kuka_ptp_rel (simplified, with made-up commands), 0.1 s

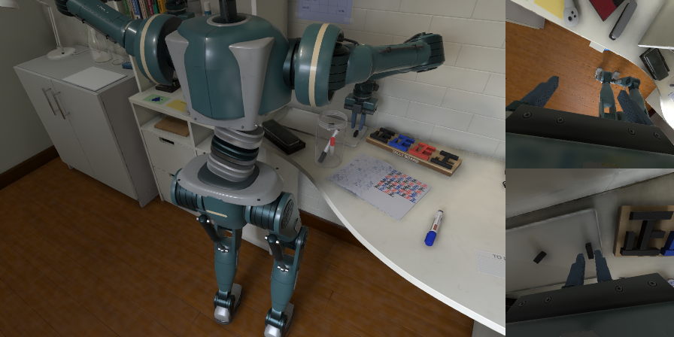R joints 84 45 -118 85 88 -57 52, 483 -284 49, 0 0 -100, -19 -98 0, 19. L joints -1 112 14 128 -65 87 -140, 313 337 355, 0 0 -100, 0 -100 0, 110. Torso joints 416. Base. Camera -684 -364 756, 71 33 -63, 38 -92 -5

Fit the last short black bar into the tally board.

R: PTP_REL {A1 -0.72, A2 -0.34, A3 0.02, A4 -0.66, A5 -0.19, A6 0.52, A7 -0.10}
L: PTP_REL {A1 0.08, A2 -0.05, A3 -0.05, A4 0.02, A5 -0.02, A6 0.04, A7 0.01}
